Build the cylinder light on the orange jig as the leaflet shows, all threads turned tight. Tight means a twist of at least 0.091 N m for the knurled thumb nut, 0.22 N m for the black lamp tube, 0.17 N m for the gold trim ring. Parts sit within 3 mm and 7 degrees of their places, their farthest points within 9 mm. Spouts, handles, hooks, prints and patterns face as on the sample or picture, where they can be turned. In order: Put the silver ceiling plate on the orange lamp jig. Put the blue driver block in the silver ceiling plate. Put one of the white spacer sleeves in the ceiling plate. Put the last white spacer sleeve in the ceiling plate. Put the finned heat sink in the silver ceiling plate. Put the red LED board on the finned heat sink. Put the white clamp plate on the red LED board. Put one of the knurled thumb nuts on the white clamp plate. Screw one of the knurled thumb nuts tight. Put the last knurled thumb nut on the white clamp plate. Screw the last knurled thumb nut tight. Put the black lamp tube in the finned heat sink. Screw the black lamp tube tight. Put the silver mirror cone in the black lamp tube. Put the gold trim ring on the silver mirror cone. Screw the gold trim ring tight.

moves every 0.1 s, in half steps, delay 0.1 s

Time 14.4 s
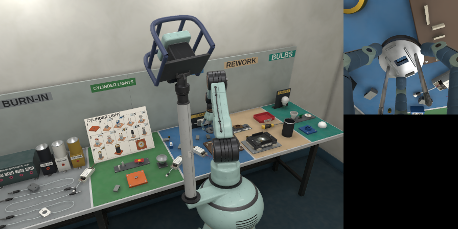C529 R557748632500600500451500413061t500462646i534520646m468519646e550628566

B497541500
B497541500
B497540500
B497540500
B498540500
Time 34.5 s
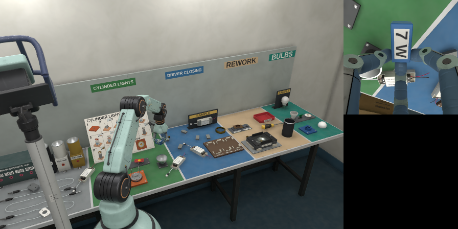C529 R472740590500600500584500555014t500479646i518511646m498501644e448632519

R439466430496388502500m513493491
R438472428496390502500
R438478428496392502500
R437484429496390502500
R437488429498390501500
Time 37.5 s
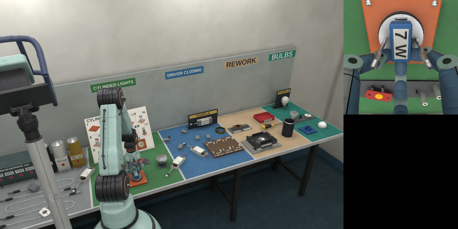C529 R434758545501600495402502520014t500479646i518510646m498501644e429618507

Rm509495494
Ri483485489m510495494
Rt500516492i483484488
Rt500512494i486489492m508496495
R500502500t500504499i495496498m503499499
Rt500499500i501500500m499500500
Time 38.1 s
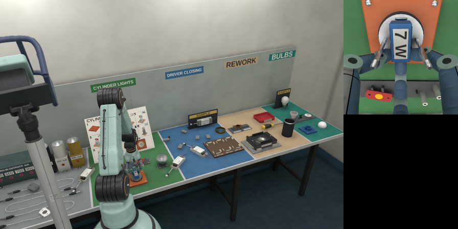C529 R434758545501600495402502520014t500479646i518510646m498501645e429618507

R500500500t500497500i503501500m497502500
Rt500495500i504502500m495503500
Rt500491500i508504500m480512501
Rt500493500i506504500
Rt500499500i502501500
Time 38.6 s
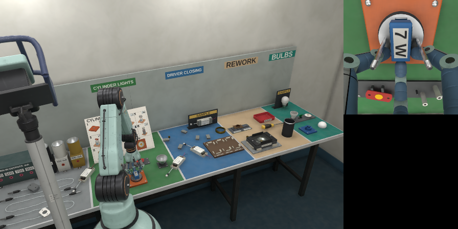C529 R434758545501600495402502520032t500471646i525514646m487507645e429618507

Ri498499500m493504501
hold
hold
hold
R500478500
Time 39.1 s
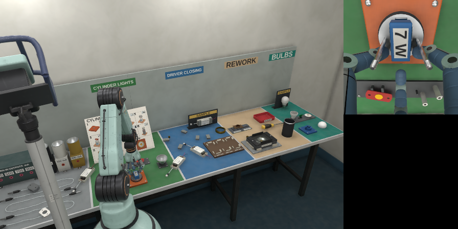C529 R434758545501600495402502520039t500472646i524514646m477514646e429618507

R500454500
R501430497
R496418502
R478422514
R456438527500498500500t500504500i496498500m504498500
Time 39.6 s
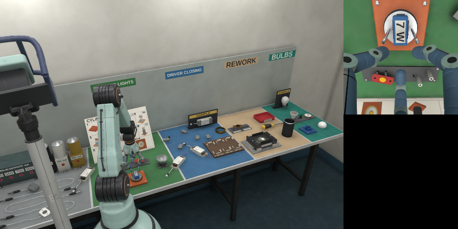C529 R431738547501600496402502519039t500472646i524513646m477514646e428608494

R435474540502494499500
R419506548503492501500t500504500m504497500
R419532548504492503500m501499500
R428548544504494503500t500503499i496498498m504497498
R445556533504494503500t500502500i498499500m501499500
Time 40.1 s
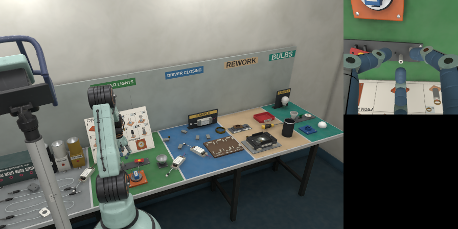C529 R412742558501600498401501514029t500477646i520511646m481511646e420614501

R461556525504494503500t500502499i497498499m504498499
R480548513503496501500t500505499i494497498m507496498
R489536505503498501500t500501500i500500501m501500500
R496520502t500503499i497498499m503498498
Rt500498501i503502502m496503502
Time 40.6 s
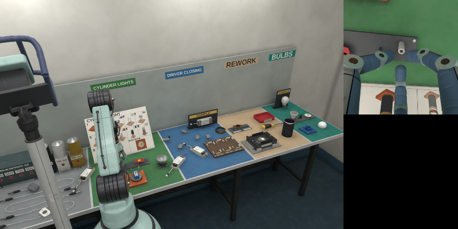C529 R406753561500600500401500511020t500481645i516509645m485508645e416621509

hold
Rm496502502
Rt500499501
R499508498
R499518498
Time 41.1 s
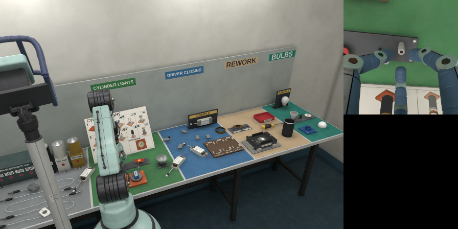C529 R406754561500600500401500511026t500479647i518511646m482510647e416621509

R499524498
R499524498
R500522500
R500518500
hold
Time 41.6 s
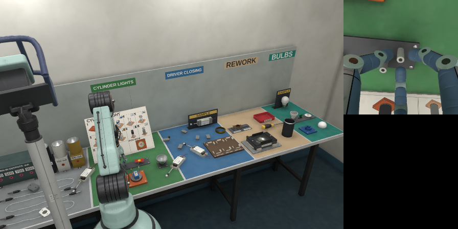C529 R406760561500600500401500511026t500479647i518511646m482510647e416625512

R500502500
R500500500t500505500i496497500m504498500
hold
Rt500505500i496497500m504498500
Rt500505500i496497500m505497500
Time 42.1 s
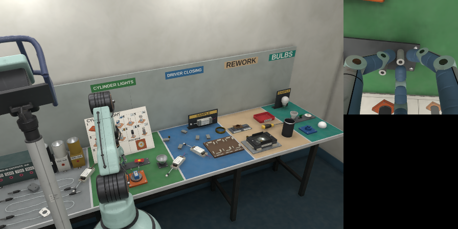C529 R406760561500600500401500511018t500484647i515508647m485508647e416625512

Rt500505500i496498500
Rt500505500i495498500m505497500
Rt500505500i495498500m505497500
Ri499500500m501500500
Rt500503498i495497497m505497497
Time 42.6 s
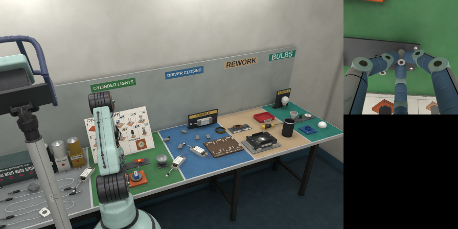C529 R406760561500600500401500511008t500489648i511506648m489506648e416625512

Rt500506496i491495494m509495494
Rt500508494i488493492m512493492
Rt500508495i489494493m511494493
Rt500508496
hold
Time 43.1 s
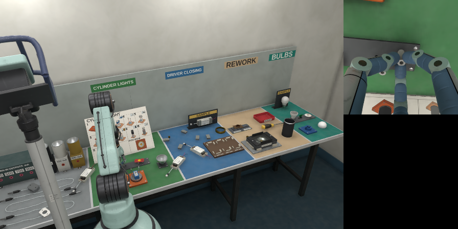C529 R406760561500600500401500511006t500490646i510506646m490505646e416625512

hold
R500490500
R500480500
R502468499
R504458495
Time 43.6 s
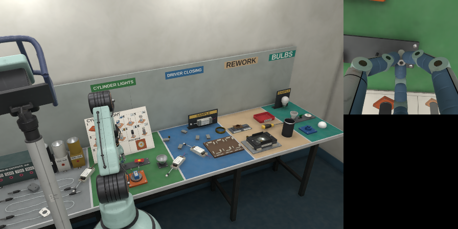C529 R406756561500600500401500511006t500490646i510506646m490505646e416622510

R509446491
R517438485500502500500
R526432476498504501500
R535426464499506503500
R544434455501506502500
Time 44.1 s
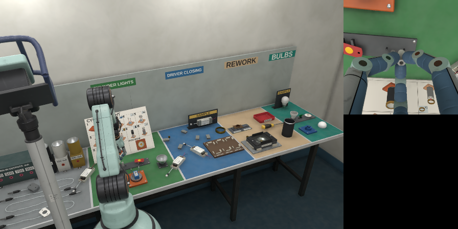C529 R412739555499600500401499513006t500490646i510506646m490505646e421611497

R551442447500506500500
R558460439498508501500
R562480437498506501500
R557502444500504500500
R545518457499504498500
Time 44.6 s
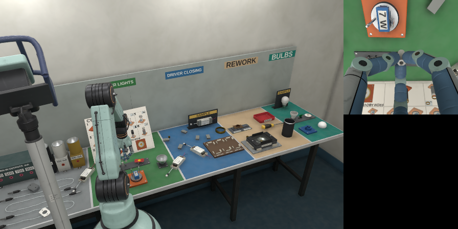C529 R427730540498600501402498519006t500490646i510506646m490505646e427602481

R527528475499504498500
R511528487
R504518495
R502506499
hold
